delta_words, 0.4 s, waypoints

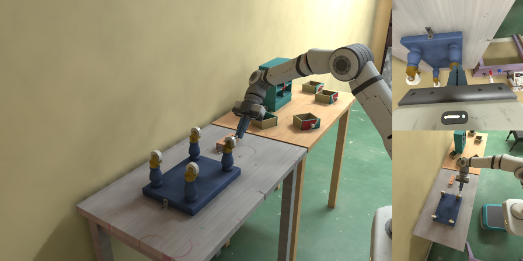R 135 558 1167, -41 72 -56, 81 0 -59, 1. Camera 710, -2 42 91, 100 4 0

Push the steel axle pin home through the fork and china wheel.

R left 3 up 1 near 3 tipaway 0 close 1
